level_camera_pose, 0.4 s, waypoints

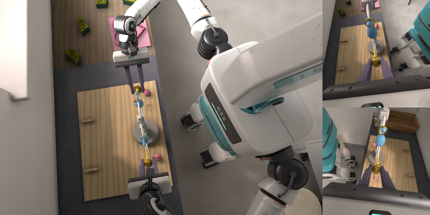R -95 854 312, 10 77 -62, -99 0 -16, 31. L -46 854 23, -9 84 53, 99 -1 17, 31. Base. Camera 1915, 0 96 27, 100 0 0
R476714328510577438401500484031 L488713256491584553599499517031 B500500500

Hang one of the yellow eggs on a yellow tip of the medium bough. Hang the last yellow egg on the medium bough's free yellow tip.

R477715323510577437401500484028 L487715261492585552599499517028
